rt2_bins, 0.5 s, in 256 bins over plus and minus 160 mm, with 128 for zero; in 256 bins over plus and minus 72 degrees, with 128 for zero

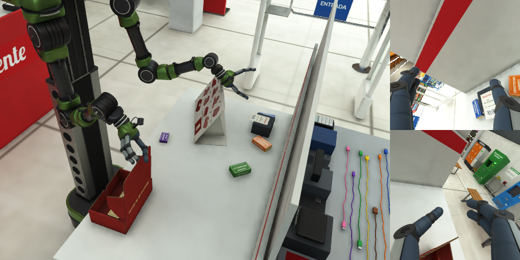R 583 -332 412, 80 -46 -39, -17 -79 59, 43, tips 0 -31 145, 12 30 147, -12 29 147. L 681 456 361, 88 45 -15, 12 -51 -85, 126, tips 0 76 145, 12 -73 146, -12 -74 147. Base. Camera 1139 -964 1261, -36 67 -65, 86 51 6

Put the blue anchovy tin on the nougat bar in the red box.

0 128 128 128 128 128 128 167 128 128 128 128 128 128 128 128 128 128 128 128 128 128 128 0 128 128 128 128 128 128 128 128 128 174 236 123
